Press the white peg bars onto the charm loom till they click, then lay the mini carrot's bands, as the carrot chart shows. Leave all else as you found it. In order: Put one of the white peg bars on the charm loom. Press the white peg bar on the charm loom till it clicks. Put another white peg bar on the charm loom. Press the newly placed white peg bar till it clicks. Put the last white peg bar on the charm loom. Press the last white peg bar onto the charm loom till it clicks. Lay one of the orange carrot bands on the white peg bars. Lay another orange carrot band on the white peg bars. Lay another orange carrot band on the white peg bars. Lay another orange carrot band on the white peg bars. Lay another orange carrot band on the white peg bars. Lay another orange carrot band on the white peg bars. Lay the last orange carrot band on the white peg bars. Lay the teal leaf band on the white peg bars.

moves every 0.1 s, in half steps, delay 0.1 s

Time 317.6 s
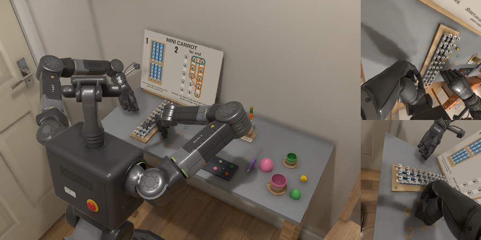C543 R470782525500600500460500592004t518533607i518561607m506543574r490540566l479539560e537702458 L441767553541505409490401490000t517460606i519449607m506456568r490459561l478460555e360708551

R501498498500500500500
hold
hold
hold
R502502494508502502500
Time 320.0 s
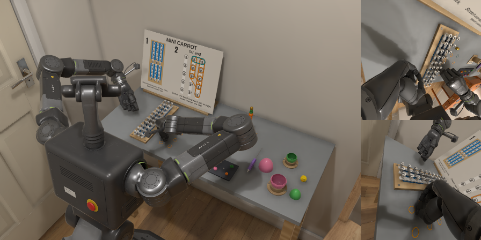C543 R470786525495599512462486591000t518538607i519554609m506543574r490540566l479539560e542712454 L441767553541505409490401490000t517460606i519449607m506456568r490459561l478460555e360708551

Rt499504499i500495498
Rt499505499
hold
Rt500500499i500499499
Rt500502498i501496498m500500499r500500499l500500499
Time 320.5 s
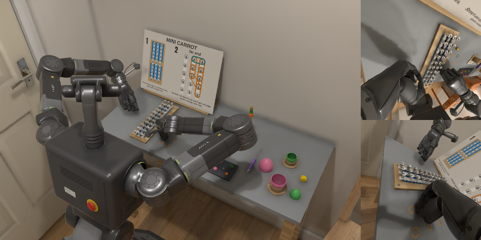C543 R470786525495599512462486591000t518539607i519551608m506543574r490540566l479539560e542712454 L441767553541505409490401490000t517460606i519449607m506456568r490459561l478460555e360708551

Rm500500497r500500497l501500497
hold
Rm500500497r500500497
Rm500500497r500501498l500501498
Rr500501498
hold
Rl500500499
Rm500500499
hold
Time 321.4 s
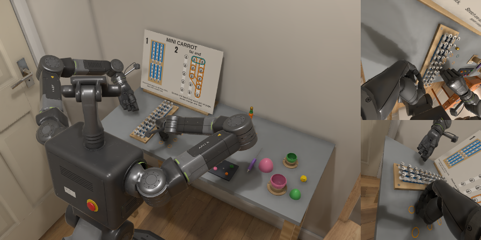C543 R470786525495599512462486591000t518539607i520550608m506543568r490541561l478540555e542712454 L441767553541505409490401490000t517460606i519449607m506456568r490459561l478460555e360708551

hold
R501492498
R501486498
R501482498
R501484498500504500500
R502486499500512500500
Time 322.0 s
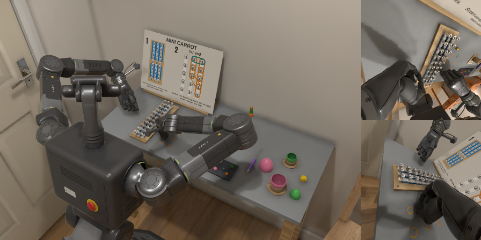C543 R470784525495599512462486591000t518539607i520550608m506543568r490541561l478540555e542710454 L441767553541505409490401490000t517460606i519449607m506456568r490459561l478460555e360708551

R504490501498520501500
R506490502498528501500
R505490504496536501500
R505490504496540501500e485498523 Lt500499499
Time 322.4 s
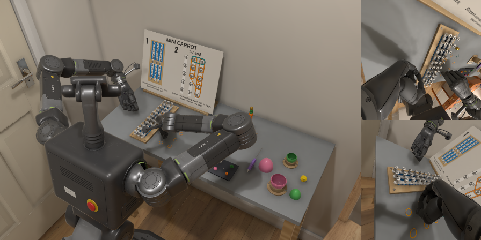C543 R470782525495599512473487596000t518539607i520550608m506543568r490541561l478540555e542711455 L441767553541505409490401490000t517460606i519449607m506456568r490459561l478460555e360708551

R507492504494540500500
R509490505496540501500
R509490505496540501500
R507490504496540499500
